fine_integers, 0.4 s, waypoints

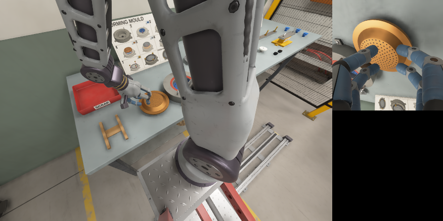R 646 48 72, 2 -44 -90, 60 73 -34, 29, tips 19 -23 147, 18 22 146, -18 23 146, -18 -23 147. Base. Camera 283 151 490, 48 -31 -82, -54 -84 0
64550,4802,7205,9056,27676,-6259,2938,1858,-2288,14657,1842,2250,14616,-1842,2308,14637,-1842,-2296,14653,0,0,0

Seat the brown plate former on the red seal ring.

64485,5645,7081,6451,28358,-7415,2960,1858,-2277,14663,1842,2281,14620,-1842,2333,14634,-1842,-2319,14648,0,0,0
